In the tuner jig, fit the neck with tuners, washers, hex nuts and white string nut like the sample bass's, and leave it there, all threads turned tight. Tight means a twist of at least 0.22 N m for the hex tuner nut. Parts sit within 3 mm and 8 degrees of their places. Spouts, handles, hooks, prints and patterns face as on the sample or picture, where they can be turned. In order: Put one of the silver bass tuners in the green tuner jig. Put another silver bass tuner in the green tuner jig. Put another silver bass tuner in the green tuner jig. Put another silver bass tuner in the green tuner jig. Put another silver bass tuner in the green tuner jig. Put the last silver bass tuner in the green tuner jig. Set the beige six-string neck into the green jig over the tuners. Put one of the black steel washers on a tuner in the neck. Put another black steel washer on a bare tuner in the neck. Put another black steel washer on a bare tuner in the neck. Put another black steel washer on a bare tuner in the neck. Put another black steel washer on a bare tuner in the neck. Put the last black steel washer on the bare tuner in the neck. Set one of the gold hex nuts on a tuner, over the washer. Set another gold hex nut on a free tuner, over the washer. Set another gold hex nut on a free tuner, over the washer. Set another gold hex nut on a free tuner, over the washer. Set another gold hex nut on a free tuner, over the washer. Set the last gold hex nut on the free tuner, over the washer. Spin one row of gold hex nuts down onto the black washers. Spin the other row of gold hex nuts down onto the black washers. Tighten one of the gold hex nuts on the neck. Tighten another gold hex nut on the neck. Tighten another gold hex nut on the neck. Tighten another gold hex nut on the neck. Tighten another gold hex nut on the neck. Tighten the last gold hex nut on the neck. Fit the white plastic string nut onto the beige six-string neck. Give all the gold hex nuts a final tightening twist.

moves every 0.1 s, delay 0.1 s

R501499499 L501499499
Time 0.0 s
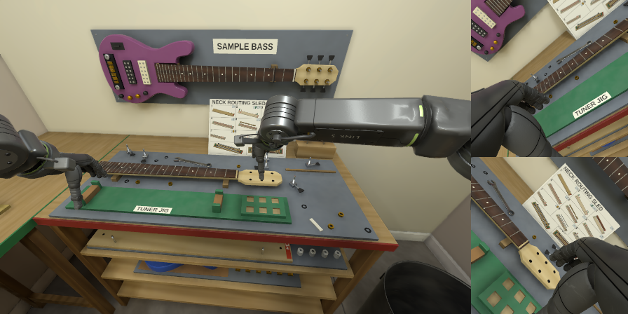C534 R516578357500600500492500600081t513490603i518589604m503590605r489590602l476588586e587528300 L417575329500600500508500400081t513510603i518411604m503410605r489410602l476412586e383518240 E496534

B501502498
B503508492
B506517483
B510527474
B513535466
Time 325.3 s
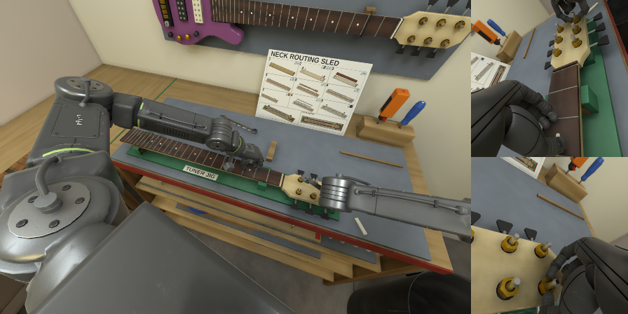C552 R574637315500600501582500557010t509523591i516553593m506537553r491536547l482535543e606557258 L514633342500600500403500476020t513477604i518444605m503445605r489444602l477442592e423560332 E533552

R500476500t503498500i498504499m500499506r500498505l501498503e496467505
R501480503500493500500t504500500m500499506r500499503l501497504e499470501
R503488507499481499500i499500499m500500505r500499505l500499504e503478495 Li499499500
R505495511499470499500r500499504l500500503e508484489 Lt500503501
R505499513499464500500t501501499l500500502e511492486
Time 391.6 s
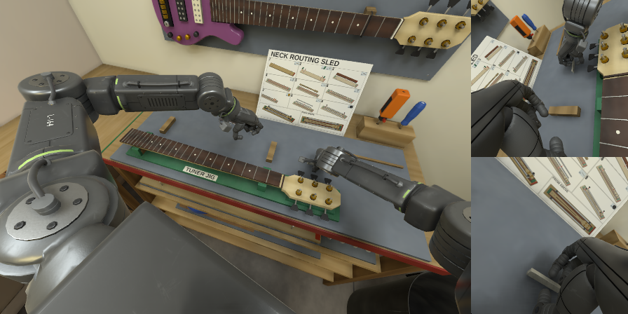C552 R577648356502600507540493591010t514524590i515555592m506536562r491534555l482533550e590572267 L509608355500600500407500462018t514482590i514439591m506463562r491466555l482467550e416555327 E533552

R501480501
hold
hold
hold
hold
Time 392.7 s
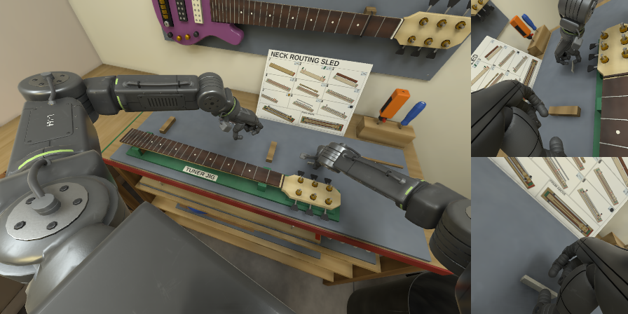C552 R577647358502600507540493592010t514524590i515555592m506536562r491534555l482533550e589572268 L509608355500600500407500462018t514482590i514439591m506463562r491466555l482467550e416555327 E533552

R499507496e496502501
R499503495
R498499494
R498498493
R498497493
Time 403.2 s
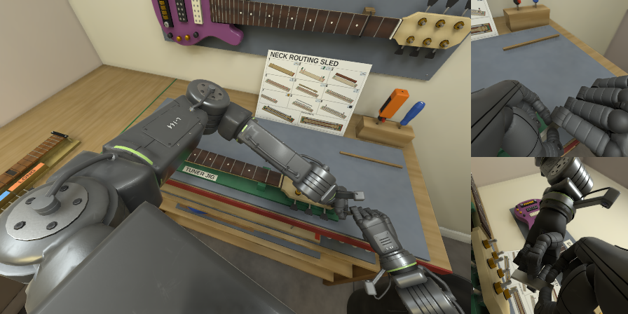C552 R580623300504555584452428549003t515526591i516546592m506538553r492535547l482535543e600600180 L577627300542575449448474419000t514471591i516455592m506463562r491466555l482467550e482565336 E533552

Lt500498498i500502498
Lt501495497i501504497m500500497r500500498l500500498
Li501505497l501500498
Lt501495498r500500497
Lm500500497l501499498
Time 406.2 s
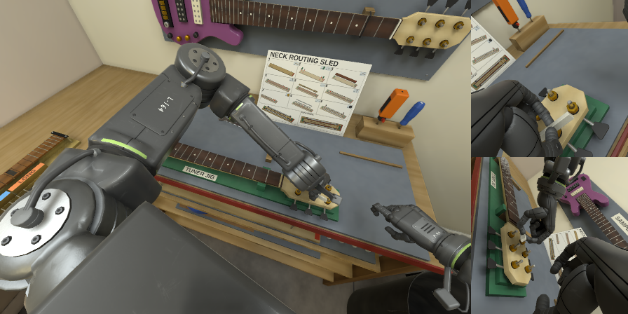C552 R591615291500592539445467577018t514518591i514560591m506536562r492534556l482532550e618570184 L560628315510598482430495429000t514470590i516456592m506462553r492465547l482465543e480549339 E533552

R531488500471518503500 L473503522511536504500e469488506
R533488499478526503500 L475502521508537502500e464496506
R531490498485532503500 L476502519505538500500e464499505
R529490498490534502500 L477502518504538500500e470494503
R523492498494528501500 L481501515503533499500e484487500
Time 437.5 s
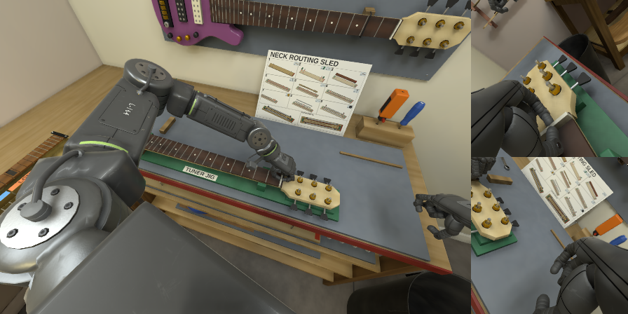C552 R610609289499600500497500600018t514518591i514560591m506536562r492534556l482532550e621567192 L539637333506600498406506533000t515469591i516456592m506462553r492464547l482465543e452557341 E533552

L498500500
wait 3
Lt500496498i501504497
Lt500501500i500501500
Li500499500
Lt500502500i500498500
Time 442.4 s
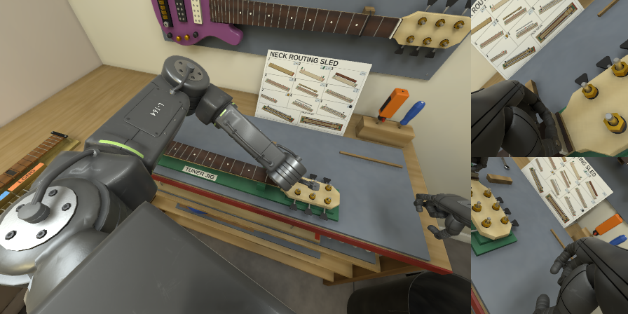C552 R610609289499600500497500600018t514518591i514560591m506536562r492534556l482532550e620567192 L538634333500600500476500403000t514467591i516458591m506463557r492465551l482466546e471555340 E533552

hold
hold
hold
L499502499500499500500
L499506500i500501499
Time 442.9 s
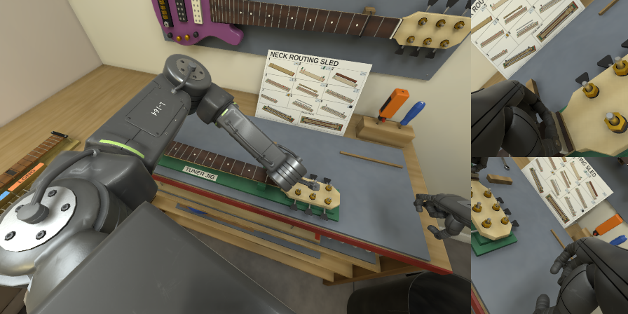C552 R610609289499600500497500600018t514518591i514560591m506536562r492534556l482532550e621567192 L538634333500600500476500403000t514467591i516458591m506463557r492465551l482466546e472555340 E533552

L499508500
L499509500
L498508499t501495497i501505497
L498509499t502486490i503513490
L498510499t505478483i505520482m500500499r500500499l500500499
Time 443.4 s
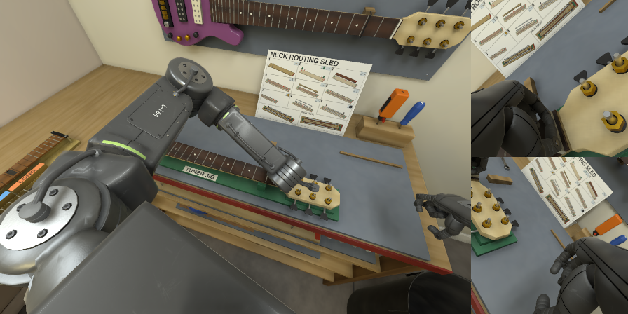C552 R610609290499600500497500600018t514518591i514560591m506536562r492534556l482532550e621567192 L539636333500600500477500403000t514466590i517458590m506463557r492465551l482466546e473556340 E533552

L498511500t505477482i505521481m500500497r500500498l500500498
L498512500t505476483i505521482
L498512500499500501500m500500498r499499498l500499498
L498513500m500499498
Lr500499498
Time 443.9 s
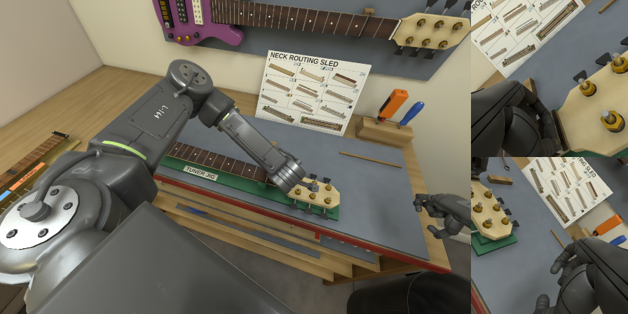C552 R610609290499600500497500600018t514518591i514560591m506536562r492534556l482532550e621568194 L539636334501600501477501403000t514466589i517458590m506463554r492465549l482466544e474557341 E533552

hold
Lr500499499l500500499
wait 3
L499502501e502497500
L498502500499501501500e503493500
L497492500499503501500e505479500
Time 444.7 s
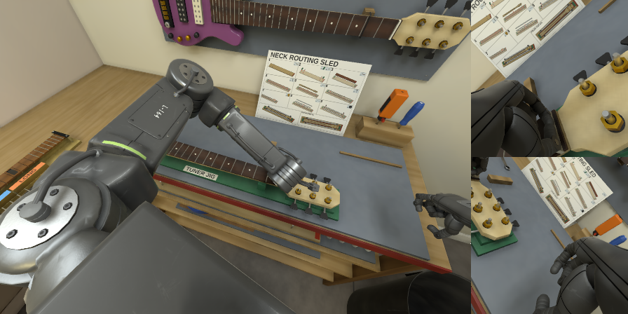C552 R610609290499600500497500600018t514518591i514560591m506536562r492534556l482532550e621568193 L539636334500600500477500403000t514465589i516458590m506462553r492464547l482465543e474557341 E533552

L496481500500507501500t505477482e499468501
L493473501500516500500t505477481i505521480e486467502
L491471501500525500500t506476480e473468503
L489477502499531500500e463479503
L488482503499534500500t505477481i505521480e454490503
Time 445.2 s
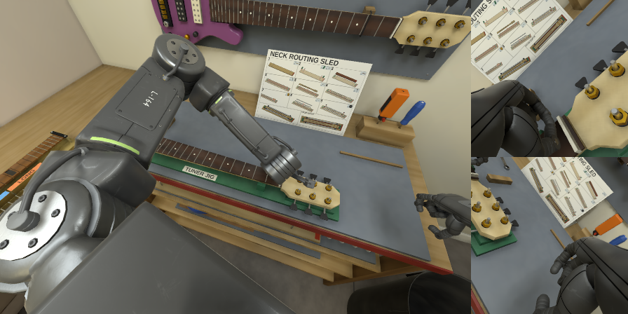C552 R610608289499600500497500600018t514518591i514560591m506536562r492534556l482532550e621567192 L537628333500600500459500409000t514465590i516458591m506462553r492464547l482465543e470546340 E533552

L489485503499535500500t505479483i505520482e450497502
L489486504500536500500t505479484i505519483l500500501e452502499
L489486503500536500500r500500501e456499497
L489487503500535499500t504483486i504516486m500500498r500499499l500499499e461498495
L489487503499535499500t503487490i503512490r500499498e466497494
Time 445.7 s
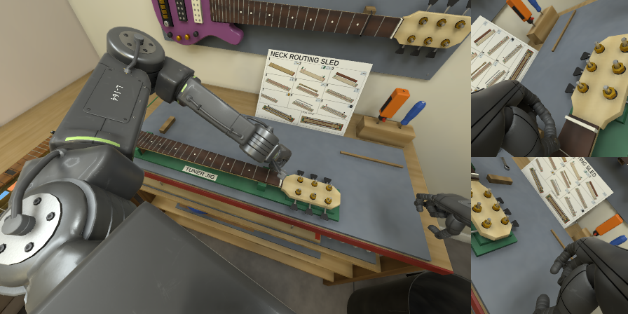C552 R610608289499600500497500600018t514518591i514560591m506536562r492534556l482532550e621567192 L533622335499600500420499440000t514465590i516458591m506462553r492464547l481465543e452543341 E533552

L489487503499535500500t502490493i502509493m500499498e470497494
L490487503499535500500t501495495i501505495m500499498r500499498l500499499e476497495
L491487503500533500500t501500498i501500499l500499499e481498496
L493490503500527499500t500501499i500499500m500501502r500500501l501501501e489499497
L495493502500519499500m500502504r500501503l501502503e493501498
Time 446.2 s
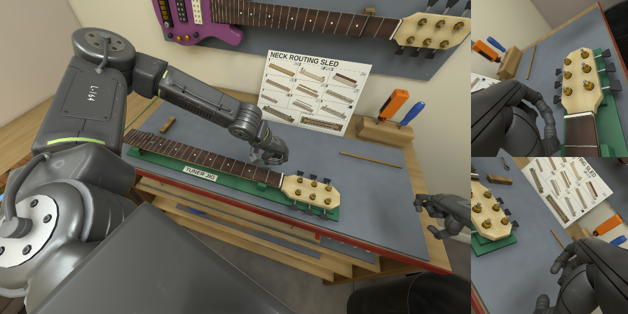C552 R610609289499600500497500600018t514518591i514560591m506536562r492534556l482532550e621568192 L529618336498600499401498483000t514466589i517457590m506461550r492463545l481463541e439543338 E533552

L497496501500511499500m500502505r500502504
Lt501495497i501505497m500501504r500502503l501501503
L499499499t503486491i503513490r500501502
Lt503483488i503515487m500499499r500499499l500500499
Lt503488492i502510492m500500498r500499498
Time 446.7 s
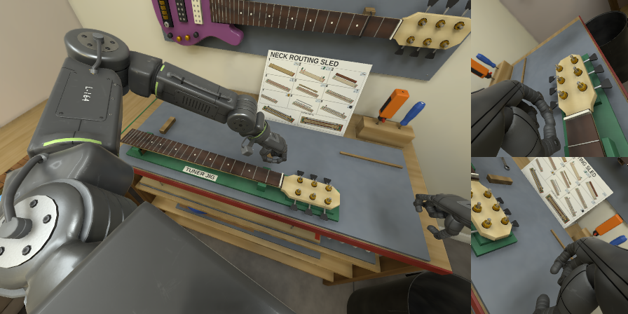C552 R610609289499600500497500600018t514518591i514560591m506536562r492534556l482532550e621567192 L528616337499600499400499496000t514465588i517458590m506463556r492465550l482466545e437543338 E533552

Lt502493496i502506496m500500498
Lt502495497i502504498
Lt502501505i500494509m499503508r499501502
Lt501522515i498473517m498494533r500505520l503505510
Lt498541515i499456513m498466549r498485548l502500532
Lt499540508i501463503m498452540r497452550l497474546
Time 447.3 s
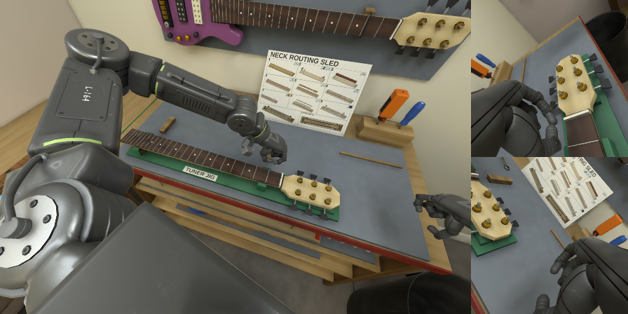C552 R610609289499600500497500600018t514518591i514560591m506536562r492534556l482532550e621567192 L528616337499600499400499496000t515470595i517448601m505466567r492468553l483468546e437543338 E533552

Lt499525499m500455517r497443530l489445531
Lt499512497i501492498r500460506l493448509
Li500497499m500489499
Lt500502499r501494499l501490495
hold
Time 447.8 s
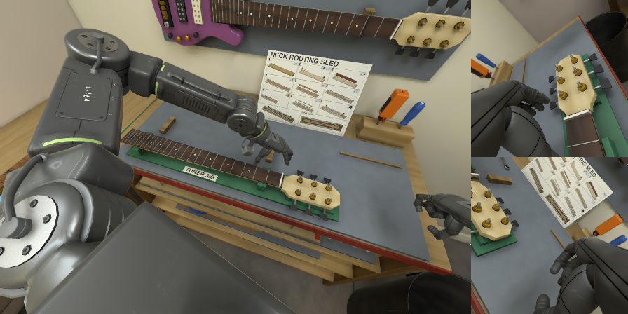C552 R610609289499600500497500600018t514518591i514560591m506536562r492534556l482532550e621567192 L528616337499600499400499496081t512512603i518411604m504413606r490412602l476416588e437543338 E533552

R496501502t500501500i500499500 Lt500494502i500505502m500506500r500506500l501505503
R489503507500499500500t500505499i500496499m500500499r500500499l500501499 Lt500489502i500511502m500511500r500512500l501510505
R477508517500498500500t501502500i500498500m499500500r499500500l500501500 Lt500484502i500511501m500511500r500512500l500510504
R464513529500496500500t500503499i500497499 Lt500487501i500511500m500511500r500511500l500511502
R452517539500495500500t501507498i501493498m500500498r500500498l500500498 Lt500490500i500509500m500512500r500512500l500511501
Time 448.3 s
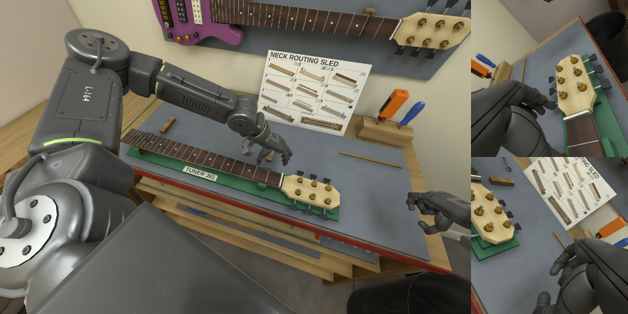C552 R606611293499600500496500600014t514521590i514558591m505536562r491534555l482533550e621569195 L528616337499600499400499496064t513498605i518422606m503422605r490423602l477424591e437543338 E533552

R444520546500494500500t500499500i500499500m501500500r501500500l500499500 Lt500491500i500510500m500512500r500512500l500513500
R440521548501493500500t501504499i501495499m500500499r500500499l500500499 L496503500500499500500t500492500i500510500m500512500r500512500l500512500
R438522549501493500500t500497501i499503501m500500502r500500501l500500501 L491509501500496500500t500491500i500510500m500512500r500512500l500504500
R438522548501493499500 L483519504500492500500t500491500i500511500m500506500r500505500l500504500
R438522548501494499500i499504501e472523563 L473531507501487499500t500491499i500507499m500505499r500504500l500502500
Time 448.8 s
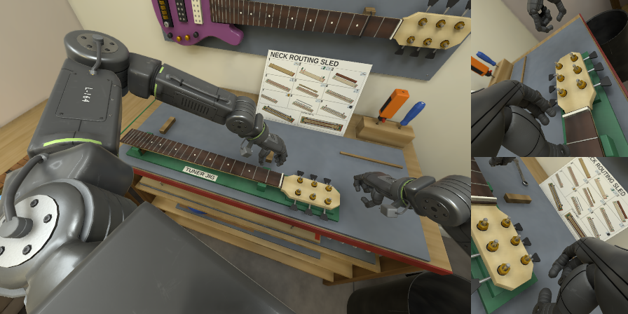C552 R584619311499600500487500599009t515524590i515555591m505536562r492534555l482533549e617582217 L527618337499600499400499494033t512485605i518438606m503441606r490442602l477440592e436543337 E533552

R439522548501494500500 L469535509501485499500i500505499
R441521547501494500500 L472532507501486499500t500496499i500504499
R449518541501494500500 L481522505t501487496i500508498m500504499
R461514530 L490512502500495500500t500498500i500501500m500500501
R476509519501497500500 Lt501489497i500504499m500503499
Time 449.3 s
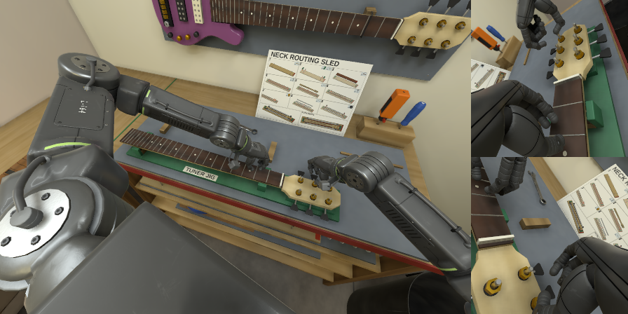C552 R560628330500600500479500598013t514522590i514557591m505536563r492534555l482533550e605590241 L518630340500600500403500477012t513472603i518448604m503446604r490444602l477442592e429551334 E533552

Lt500506502i500496502m500499501
R496501502 Li500496501
Li500496501
Lm500499500
hold
hold
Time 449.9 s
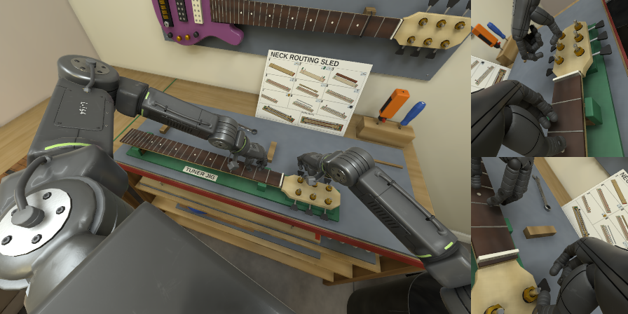C552 R556629334500600500477500597013t514522590i514557591m505536563r492534555l482533550e599591246 L517630340500600500403500476020t513477605i518444605m503445605r490444602l477442592e428552334 E533552

hold
R502499498 L501499498
R503499498 L502499498
hold
L501499498
hold
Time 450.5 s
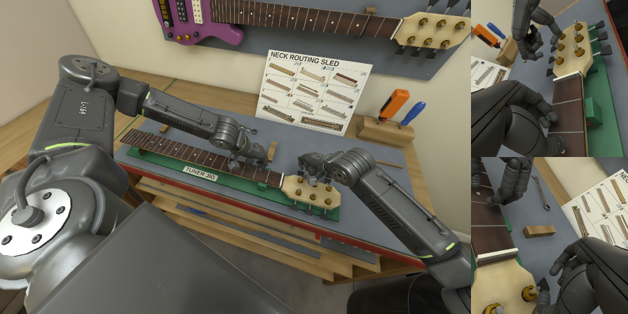C552 R556629334499600500477500597013t514522590i514557591m505536563r492534555l482533550e600591246 L517630340500600500403500476020t513477605i518444605m503444605r490444602l477442592e428552334 E533552

R500500498
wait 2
L500501499
L500503499501500500500
L500506499
L501509499
L501509500
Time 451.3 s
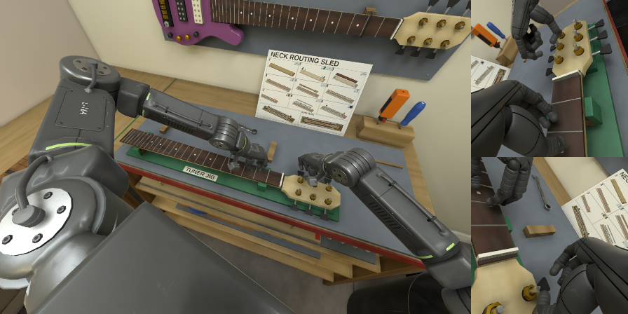C552 R556629334499600500477500597013t514522590i514557591m505536563r492534555l482533550e600591246 L517631340500600500403500476020t513477605i518444605m503444605r490444602l477442592e428553334 E533552

L501508499
hold
L500502499
hold
hold
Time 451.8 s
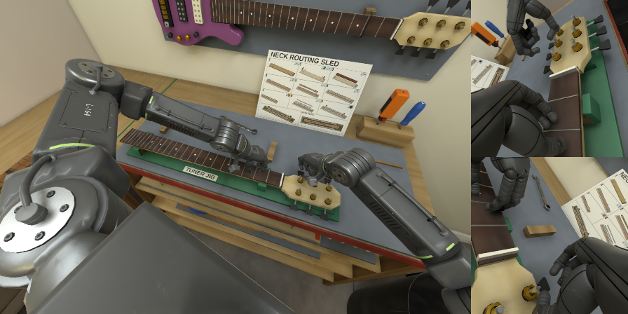C552 R556629334500600500477499597013t514522590i514557591m505536563r492534555l482533550e600591246 L517634341500600500403500476020t513477605i518445605m503444605r490444602l477442592e429554335 E533552

L500503499
L500505499
L500506499t500499500
L499507499
hold
L499508499t500499500i500499500
hold
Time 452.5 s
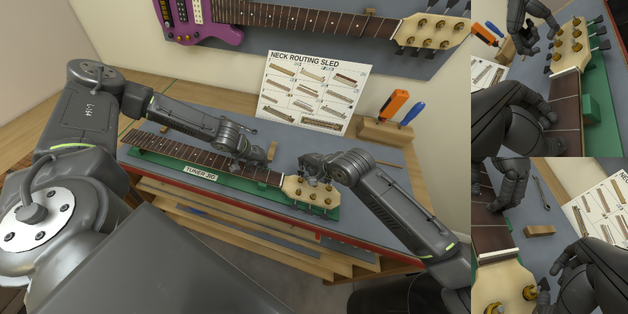C552 R557630334500600500477499597013t514522590i514557591m505536563r492534555l482533550e600592247 L518634341500600500403500476020t512478604i518445605m503445605r490444602l477442592e430554336 E533552

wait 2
R501508500
R501516500
R500521500 Lt500498500
R500521500
R500518500 Li500498501
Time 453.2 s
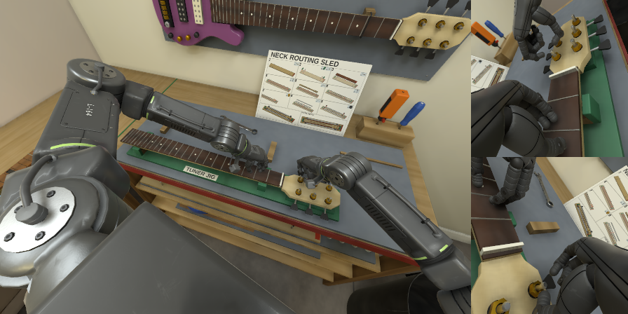C552 R557634334499600500477500597013t514522590i514557591m505536563r492534555l482533550e599593246 L518634341500600500403500476020t512478604i517445605m503445605r490444602l477442592e430554336 E533552

R500515500
R500510500
hold
hold
hold
